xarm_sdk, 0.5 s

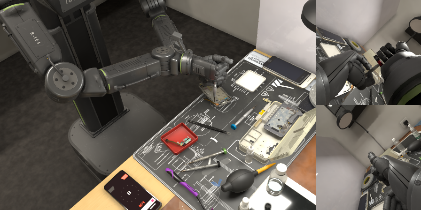R 548 158 162, 40 92 0, 92 -40 4, 0, tips 46 84 65, 19 39 47, 4 38 45, -11 35 39, -24 36 54. L 534 105 87, 79 -62 0, -62 -79 0, 1, tips 15 -28 91, 16 -47 92, 5 -36 62, -8 -33 56, -18 -33 50. Base. Camera 937 -415 763, -53 39 -75, 69 72 -11
right.set_servo_cartesian([547.7, 158.3, 162.3, 97.2, -87.9, 149.1])
right.set_gripper_position(0)
right.move_thumb(45.6, 83.6, 64.9)
right.move_index(19.4, 39.1, 47.4)
right.move_middle(4.0, 37.8, 45.2)
right.move_ring(-10.9, 35.3, 39.2)
right.move_little(-23.5, 36.4, 53.7)
left.set_servo_cartesian([533.6, 104.8, 86.5, -165.6, -89.8, -52.6])
left.set_gripper_position(13)
left.move_thumb(14.6, -27.6, 90.5)
left.move_index(15.7, -46.7, 91.9)
left.move_middle(5.5, -36.3, 62.2)
left.move_ring(-8.2, -33.5, 55.6)
left.move_little(-17.7, -33.3, 49.7)
base.move(0.0, 0.0, 0.0)

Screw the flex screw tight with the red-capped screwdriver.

right.set_servo_cartesian([547.7, 158.4, 162.1, 92.2, -88.0, 154.1])
right.move_thumb(46.3, 83.8, 65.5)
right.move_index(19.5, 40.7, 46.5)
right.move_middle(4.1, 39.6, 44.2)
right.move_ring(-11.0, 36.6, 38.6)
right.move_little(-23.8, 36.8, 52.7)
left.set_servo_cartesian([533.7, 104.9, 86.5, -168.5, -89.8, -49.7])
left.set_gripper_position(0)
left.move_thumb(15.6, -32.0, 87.9)
left.move_index(16.6, -42.2, 88.8)
left.move_middle(5.5, -36.3, 59.2)
left.move_ring(-8.2, -33.5, 52.6)
left.move_little(-17.7, -33.3, 47.7)
base.move(0.1, 0.0, 0.0)
